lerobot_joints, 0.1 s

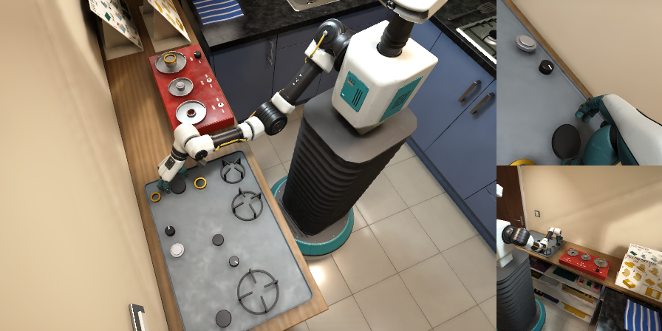R joints 41 -3 66 3 -70 -7, 652 -193 960, -1 0 -100, 99 15 -1, 67, tips 15 6 124, 24 88 125, 7 88 125, -10 41 65, -21 40 59. Torso joints 442. Base. Camera 679 368 1975, -25 -41 -87, -85 53 0
{"j1.pos": 40.9, "j2.pos": -2.6, "j3.pos": 65.8, "j4.pos": 2.5, "j5.pos": -70.1, "j6.pos": -7.5, "grip.pos": 70, "thumb_x.pos": 15.3, "thumb_y.pos": 5.9, "thumb_z.pos": 124.3, "index_x.pos": 24.1, "index_y.pos": 88.0, "index_z.pos": 125.4, "middle_x.pos": 6.5, "middle_y.pos": 87.7, "middle_z.pos": 125.4, "ring_x.pos": -9.8, "ring_y.pos": 40.7, "ring_z.pos": 65.5, "little_x.pos": -21.1, "little_y.pos": 39.6, "little_z.pos": 59.3, "t1.pos": 442.5, "forward.pos": 0.0, "left.pos": 0.0, "turn_left.pos": 0.0}

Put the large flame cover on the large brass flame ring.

{"j1.pos": 40.4, "j2.pos": -2.6, "j3.pos": 64.7, "j4.pos": 2.6, "j5.pos": -68.6, "j6.pos": -7.6, "grip.pos": 70, "thumb_x.pos": 15.3, "thumb_y.pos": 5.9, "thumb_z.pos": 124.3, "index_x.pos": 24.1, "index_y.pos": 88.1, "index_z.pos": 125.4, "middle_x.pos": 6.8, "middle_y.pos": 87.6, "middle_z.pos": 125.2, "ring_x.pos": -9.9, "ring_y.pos": 40.8, "ring_z.pos": 64.8, "little_x.pos": -21.3, "little_y.pos": 39.7, "little_z.pos": 59.1, "t1.pos": 442.5, "forward.pos": 0.0, "left.pos": 0.1, "turn_left.pos": 0.0}
